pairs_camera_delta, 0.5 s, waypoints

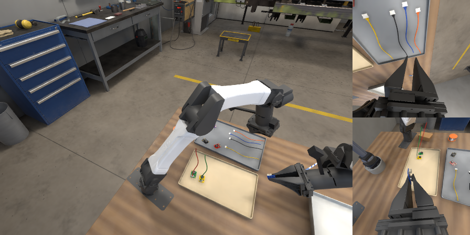R 298 186 511, -87 27 42, 10 -74 67, 7. L 338 54 734, 30 66 69, 72 -63 29, 18. Camera 649, 0 -72 -70

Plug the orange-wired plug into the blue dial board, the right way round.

R: position x=-21 y=+2 z=-8 rotation rx=-22.9 ry=+5.0 rz=+7.4 grip=-7 | L: position x=-28 y=-2 z=+96 rotation rx=-2.6 ry=-17.6 rz=-10.6
